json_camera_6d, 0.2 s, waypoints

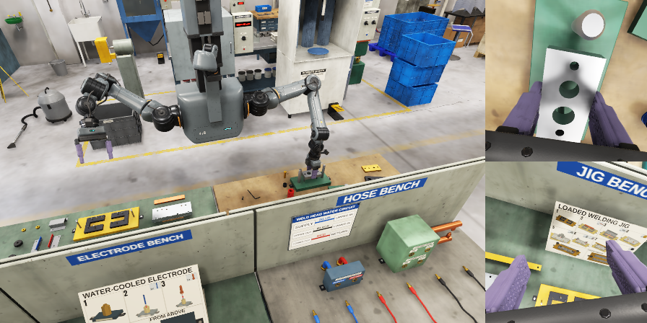R -582 -13 1119, 17 98 5, -78 17 -60, 94. L 423 73 1726, 3 78 62, 25 60 -76, 56. Base. Camera 2072, -3 -78 -62
{"right": {"position": [-0.582, -0.013, 1.119], "rotation": [0.599, -0.064, -0.798, -0.782, 0.171, -0.600], "gripper": 0.094}, "left": {"position": [0.423, 0.073, 1.726], "rotation": [0.969, -0.175, 0.176, 0.246, 0.599, -0.762], "gripper": 0.056}, "base": [0.000, 0.000, 0.000]}

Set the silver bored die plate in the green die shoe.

{"right": {"position": [-0.582, -0.013, 1.119], "rotation": [0.598, -0.064, -0.799, -0.782, 0.171, -0.600], "gripper": 0.094}, "left": {"position": [0.424, 0.073, 1.727], "rotation": [0.969, -0.175, 0.175, 0.246, 0.599, -0.762], "gripper": 0.046}, "base": [0.000, 0.000, 0.000]}
